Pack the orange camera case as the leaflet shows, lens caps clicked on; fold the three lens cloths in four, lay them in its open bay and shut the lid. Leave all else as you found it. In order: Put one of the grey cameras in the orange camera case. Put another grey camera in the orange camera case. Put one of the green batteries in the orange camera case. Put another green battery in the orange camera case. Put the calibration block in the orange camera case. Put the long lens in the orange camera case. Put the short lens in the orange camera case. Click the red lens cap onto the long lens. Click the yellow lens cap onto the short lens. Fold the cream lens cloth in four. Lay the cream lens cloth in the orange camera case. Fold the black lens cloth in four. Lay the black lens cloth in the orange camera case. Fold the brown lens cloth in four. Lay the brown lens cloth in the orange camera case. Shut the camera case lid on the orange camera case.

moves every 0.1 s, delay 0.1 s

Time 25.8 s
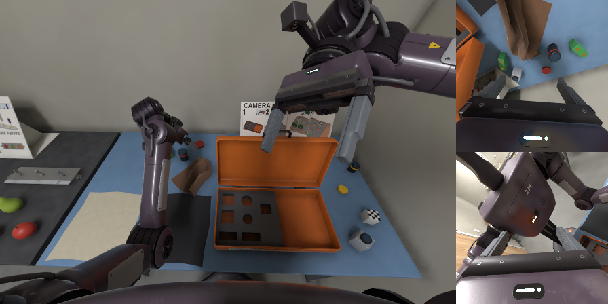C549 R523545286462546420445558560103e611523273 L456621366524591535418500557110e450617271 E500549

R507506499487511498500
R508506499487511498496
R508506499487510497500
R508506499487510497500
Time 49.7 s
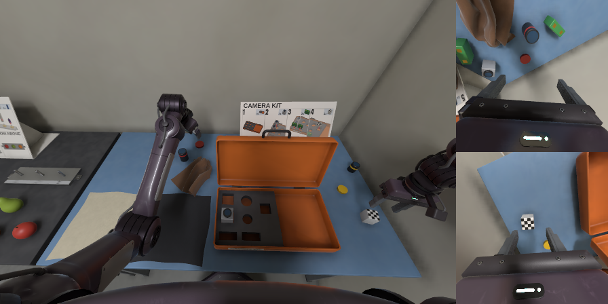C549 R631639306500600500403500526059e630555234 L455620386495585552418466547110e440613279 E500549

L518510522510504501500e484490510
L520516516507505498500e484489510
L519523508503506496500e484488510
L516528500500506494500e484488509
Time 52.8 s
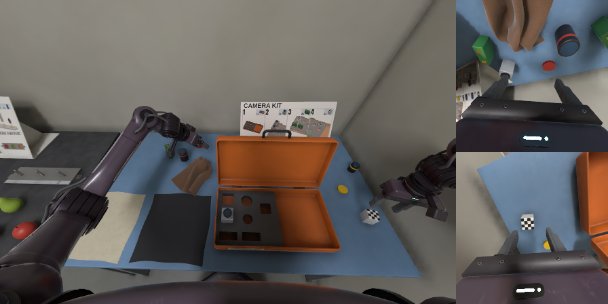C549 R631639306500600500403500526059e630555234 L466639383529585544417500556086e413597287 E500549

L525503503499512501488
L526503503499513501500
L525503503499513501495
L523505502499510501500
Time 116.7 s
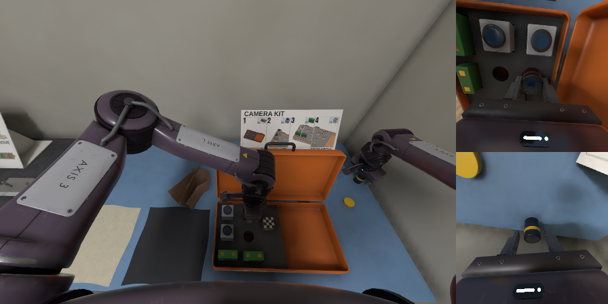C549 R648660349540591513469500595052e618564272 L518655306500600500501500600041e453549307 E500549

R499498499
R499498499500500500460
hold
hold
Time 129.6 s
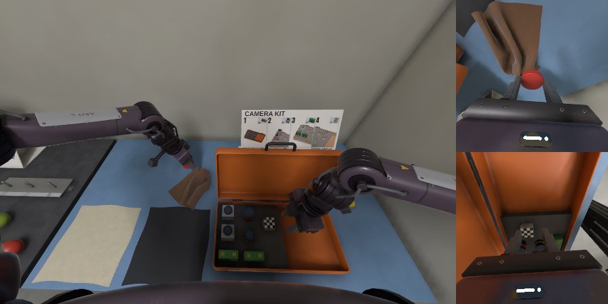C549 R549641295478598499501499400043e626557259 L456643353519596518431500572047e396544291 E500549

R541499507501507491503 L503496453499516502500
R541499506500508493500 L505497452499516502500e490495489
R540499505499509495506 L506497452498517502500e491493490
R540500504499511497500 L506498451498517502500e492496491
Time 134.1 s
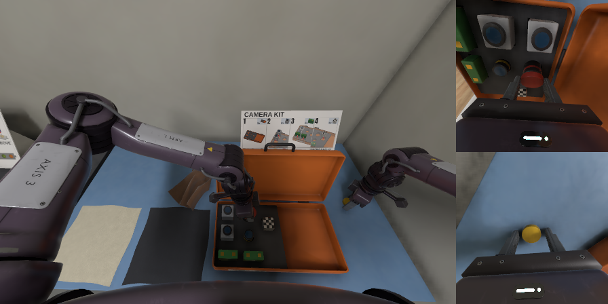C549 R625667322500600500429500429056e626562257 L519651306527596499502500600047e434550308 E500549

L498504499
L498501499
R499499500
R499499499 L498500499500500500500
L498500499500500497500
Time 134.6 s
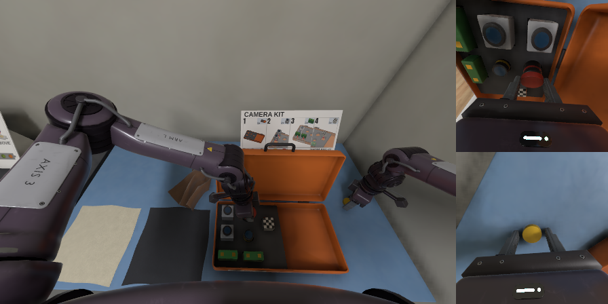C549 R625667322500600500429500429056e626562257 L519650306526596499502500600047e433550307 E500549

L498500499500500495500
L498500499500500494500
L498501499500500493500
L498501499500500493500
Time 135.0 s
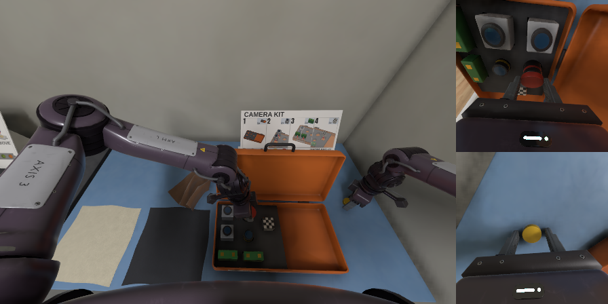C549 R625667322500600500429500429056e626562257 L519650306533594499502500600047e429551307 E500549

L499501499500500493500
L499501499500500493500
L499501500500500493500
L499502500500500493500
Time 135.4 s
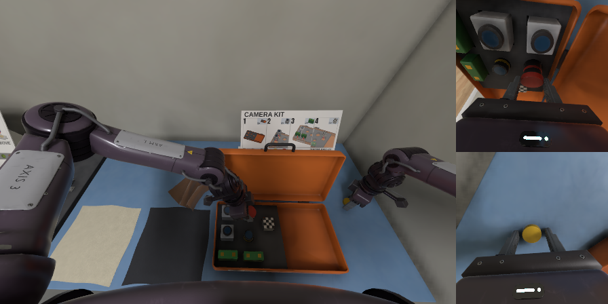C549 R625667322500600500429500429056e626562257 L519650306543590499502500600047e421554305 E500549

L499502500500500493500
hold
hold
hold
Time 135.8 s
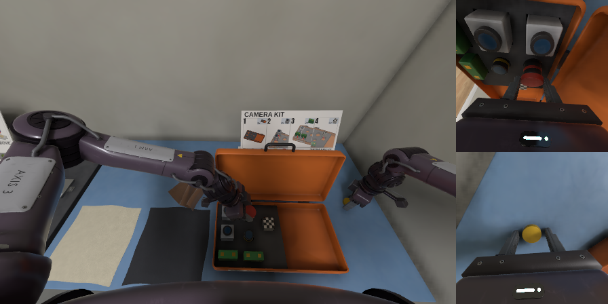C549 R625667322500600500429500429056e626562257 L519650306551586499502500600047e416557303 E500549

L498501499
hold
hold
L497501499
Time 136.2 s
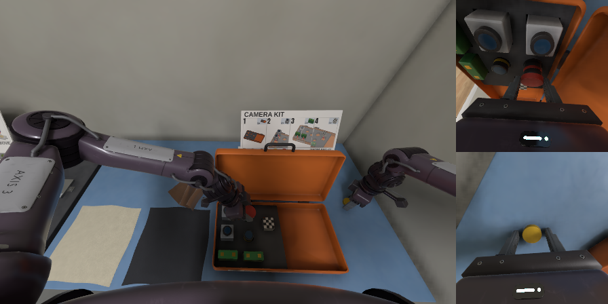C549 R625667322500600500429500429056e626562257 L519650306550586499502500600047e416557303 E500549

hold
hold
L498501499
L498501499500500500500
hold
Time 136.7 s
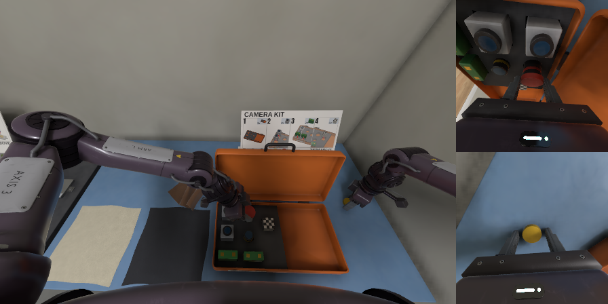C549 R625667322500600500429500429056e626562257 L518650306551586499502500600047e415557303 E500549

L499501499
hold
hold
L499501499500500499500
L499502499500500498500
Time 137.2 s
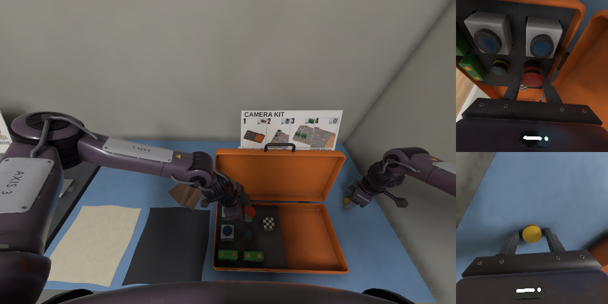C549 R625667322500600500429500429056e626562257 L518651306551586499502500600047e415557303 E500549

L498502499500500497500
L498503499500500497500
L499503499500500497500
L499503499500500497500e497502499
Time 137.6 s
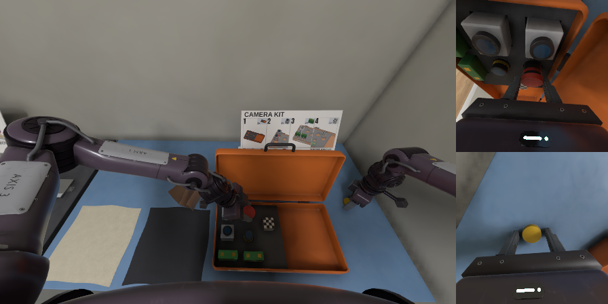C549 R625667322500600500429500429056e626562257 L518651306555583499502500600047e413559302 E500549

L499503499500500497500
L498503499500500498500
L499504499500500499500
hold
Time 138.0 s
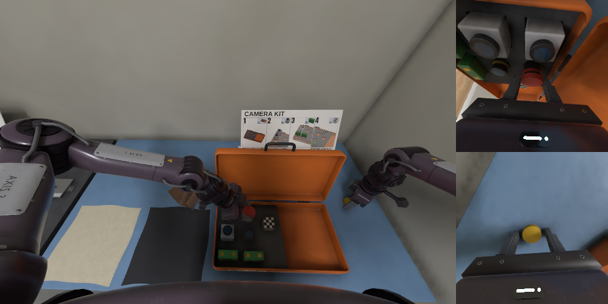C549 R625667322500600501429500429056e626561257 L518650306560580499502500600047e410559301 E500549

L498505499
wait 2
L499506499
L499507499
L499508499
L499509499
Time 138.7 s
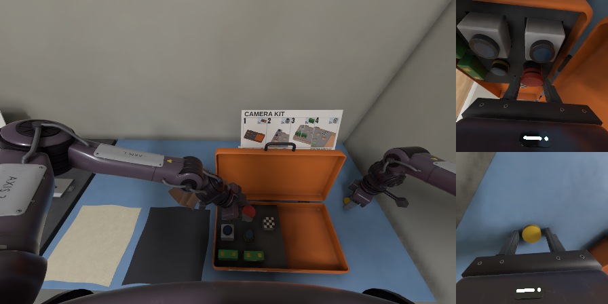C549 R625667323500600501429500429056e626562257 L519651306560580499502500600047e410560301 E500549

L499510499
hold
hold
L499507499
L498504499
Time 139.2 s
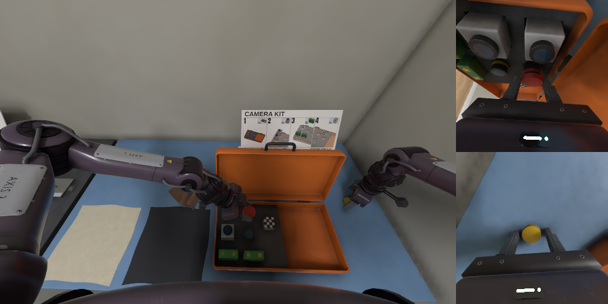C549 R625667323500600501429500429056e626562258 L519651307561580499502500600047e410560301 E500549

L499502499
L499500499
L499498499
L499497499
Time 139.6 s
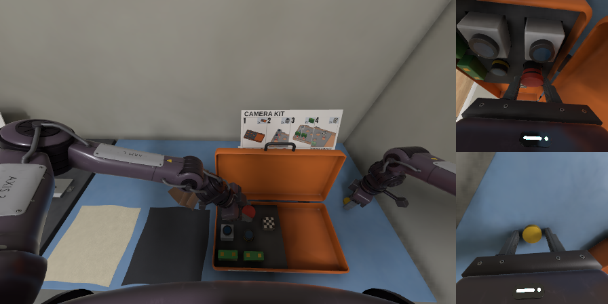C549 R625667322500600500429500429056e626561257 L518650306559580499502500600047e410559300 E500549

L499496499
hold
hold
L499498499
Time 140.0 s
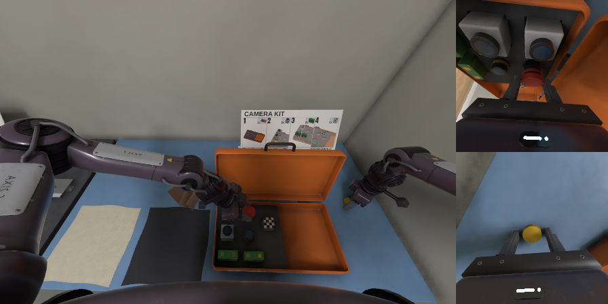C549 R625667322500600500429500429056e626561256 L518650306559581499502500600047e410559300 E500549

hold
hold
R499499499500500500460 L499500498
R499499499500500500460 L500502498
R499499499500500500460 L500502499
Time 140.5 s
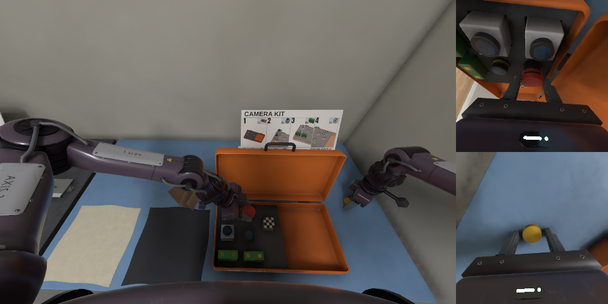C549 R625667322500600500429500429056e626561256 L518650306559581499502500600047e410559300 E500549

L499501499500500500510
L499501499500500500509
R499499499500500500460
R499499499500500500490
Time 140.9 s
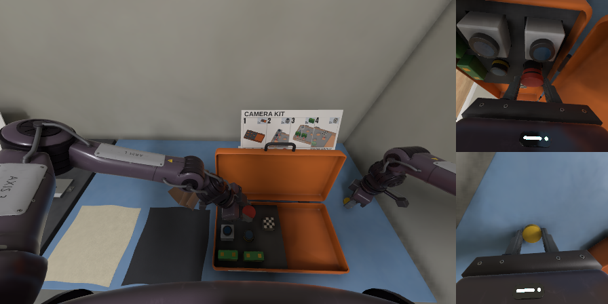C549 R625667322499600500429500429039e626561257 L518651306559581499502500600049e410559300 E500549

R499499499500500499490
R499499499500500499490
hold
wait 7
R499491498 L497494498
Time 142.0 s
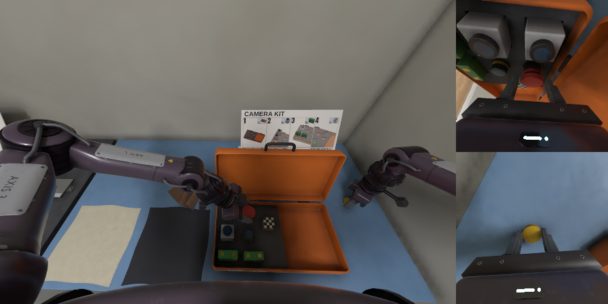C549 R625667322500600500429500429039e626561257 L518651306559581499502500600056e410559301 E500549

R499483498 L494487498
R499474497 L491482498
R498469495 L490480497e490486496
R496467492500499500500 L487479497
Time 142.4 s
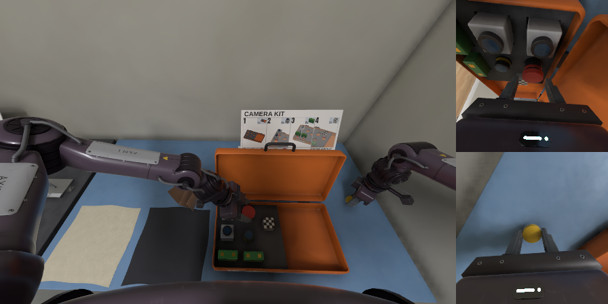C549 R625660322500600500429500429039e627559254 L516646305559581499502500600056e407557299 E500549

R493469488500498500500 L483480497500500502500
R487474480500495500500 L478484495500500504500
R481478471500491500500 L473488495500499506500
R475483468500489500500 L467494494500499508500e488484490
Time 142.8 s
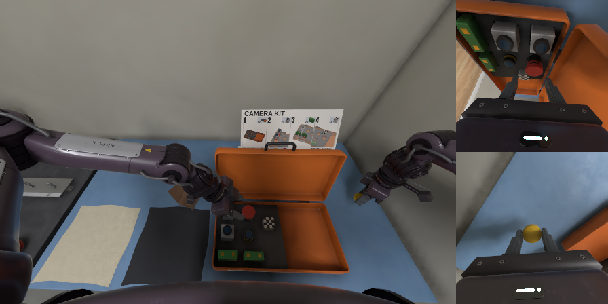C549 R622647316500600501432501427039e629556246 L509637304556583499502500600056e401550295 E500549

R470487470499489501500 L462498493500500510500e490485490
R464491476499488501500 L460500493500500511500e488486489
R459494483500486500500 L459501493500500511500e488488488
R454496487500485500500 L458501494500499511500e488489487
